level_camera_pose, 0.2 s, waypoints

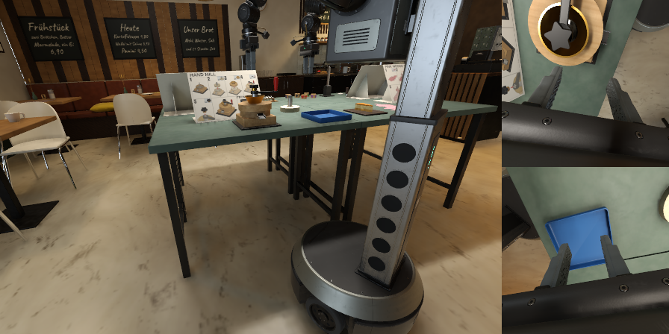R 296 17 1277, 0 100 0, -29 0 96, 42. L 1 -9 1141, 1 100 0, 27 0 -96, 62. Base. Camera 1049, -1 40 92, 100 4 0
R574504569500600500471500596042 L500498535501600500527500404062 B500500500

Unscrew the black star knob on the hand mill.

L503500546500600501507501400062
